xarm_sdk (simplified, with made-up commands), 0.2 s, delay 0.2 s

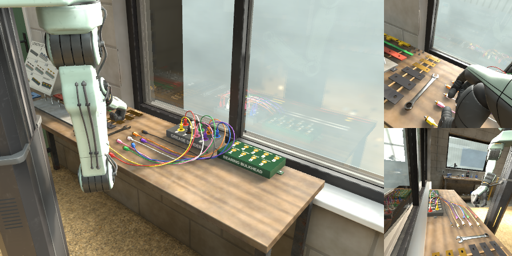R 116 480 134, -23 25 -94, 74 68 0, 11, tips 22 35 129, 23 78 130, 8 53 90, -14 49 79. Base. Camera 182 -883 742, 19 88 -44, 98 -21 0
arm.set_servo_cartesian([115.7, 480.1, 134.3, -180.0, -20.1, 132.6])
arm.set_gripper_position(80)
arm.move_thumb(22.0, 35.2, 128.9)
arm.move_index(23.3, 77.6, 130.4)
arm.move_middle(8.0, 52.6, 89.7)
arm.move_ring(-13.6, 48.6, 79.3)
base.move(0.0, 0.0, 0.0)

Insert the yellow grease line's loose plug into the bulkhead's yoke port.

arm.set_servo_cartesian([115.7, 480.4, 94.3, -180.0, -20.1, 132.6])
arm.set_gripper_position(83)
arm.move_thumb(21.7, 35.0, 128.3)
arm.move_index(23.3, 77.3, 130.3)
arm.move_middle(8.2, 52.8, 89.5)
arm.move_ring(-13.6, 48.6, 79.4)
base.move(0.1, 0.0, 0.0)
